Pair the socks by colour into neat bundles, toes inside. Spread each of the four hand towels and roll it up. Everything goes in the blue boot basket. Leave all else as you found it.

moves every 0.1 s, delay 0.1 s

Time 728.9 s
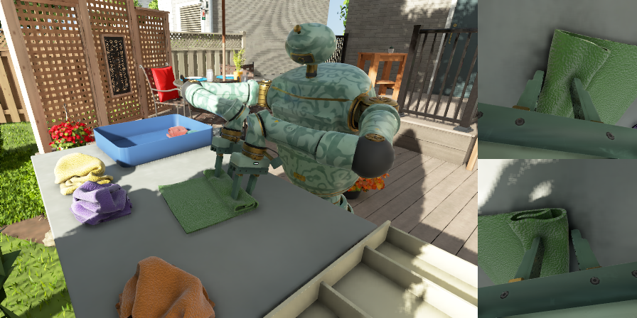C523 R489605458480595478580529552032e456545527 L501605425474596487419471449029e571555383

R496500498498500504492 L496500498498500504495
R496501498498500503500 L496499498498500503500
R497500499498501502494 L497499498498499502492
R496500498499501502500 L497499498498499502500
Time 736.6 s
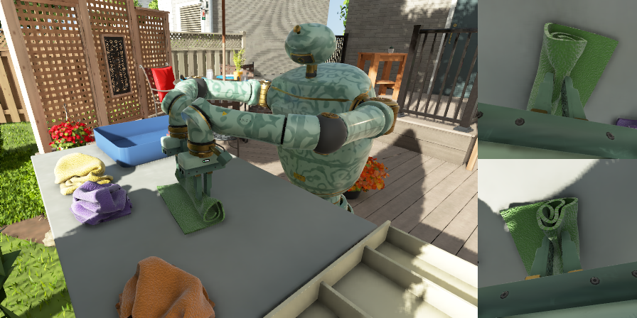C523 R459597440508600496582495557013e462542513 L475597408502600506415505448013e545548404

R498504499504499493508 L498504499504500493510
R499501499502499496500 L498501499502500496508
R497500498501500499510 L497500498500500498516
R496499498 L497500497
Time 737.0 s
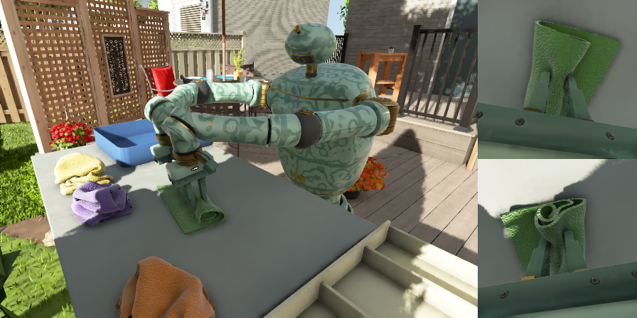C523 R457599438518598502580484557031e465543507 L474599408512599511416516449021e539548414

R496499498500500500511 L496499497499500501519
R496499498 L495499497
R496498498499500501504 L495498497499500501504
R494494497497501505500 L494494497497500504500
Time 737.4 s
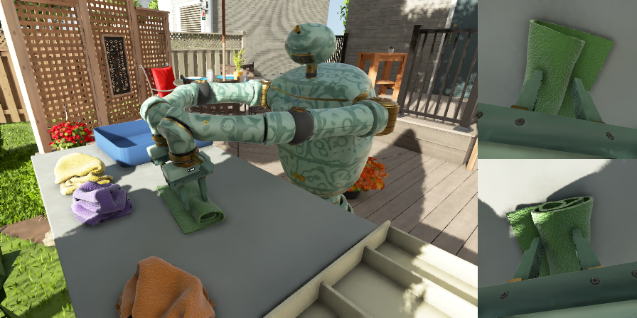C523 R455599437518598502580484557046e466543506 L472599406511599511415515449046e535548421

R492488495494501509500 L493489496494499508500
R496485496494501511500 L497485496493499511500
R500483500494501511504 L501483500494500511504
R502482501493501511500 L503482502494500511500
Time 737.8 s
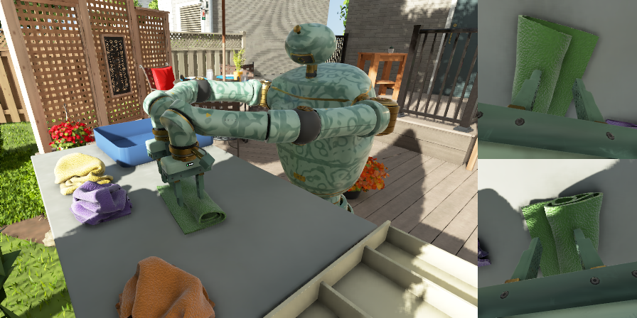C523 R453594436505600494582500557050e463539511 L469594405499600502415500448050e544545406

R502483501493501510500 L503483502494499510500
R502488501495501506500 L503488501496499507500
R502495501499500502500
hold
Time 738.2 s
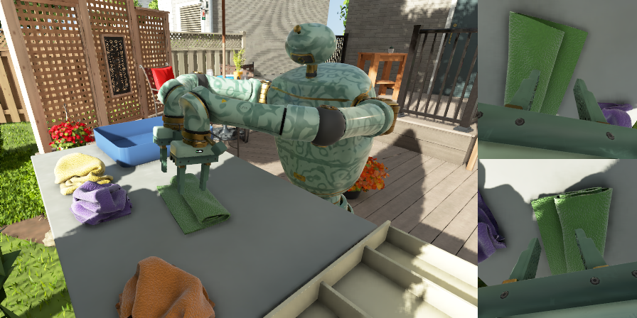C523 R454588436493599486582514555050e461536516 L470588405486599495416485447050e550543399

R500500500500500500500 L500500501
hold
hold
hold
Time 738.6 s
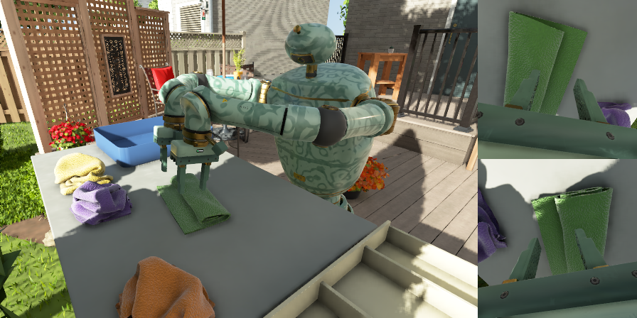C523 R454588436493599486582514555050e461536516 L470589405486599495416486447050e550543399

R497502501499507498500 L500502495503494501500
R493504502498514495497 L500504490507488502497
R491505502497516494500 L500505487508485502500
R491505502497516495500 L499505487508484502500
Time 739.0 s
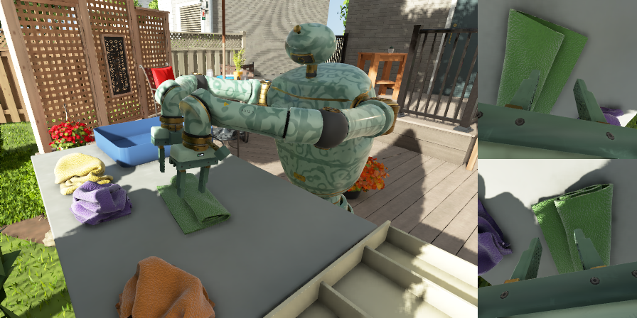C523 R451590436496599484591510540047e460539517 L470590401485599501425489434047e551545398

R492505502497516495500 L499505487507485502500
R492505501498516495500 L500504487507485502500
R491505501498516494500 L499504488508485502500
R492504501497517494496 L499504487508485503497
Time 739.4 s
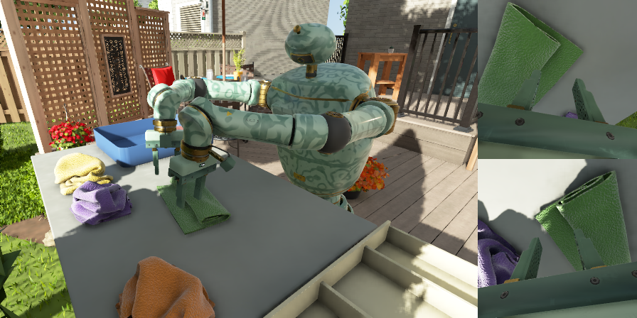C523 R447592437500598481599503516047e459542518 L469593396481598509443497418047e552547396

R492505502497517495500 L499505487507485503500
R491505502497516495500 L499505487507485502500
R491505501497516495500 L499504487508485502500
R492505501497515495500 L499504489507486502500
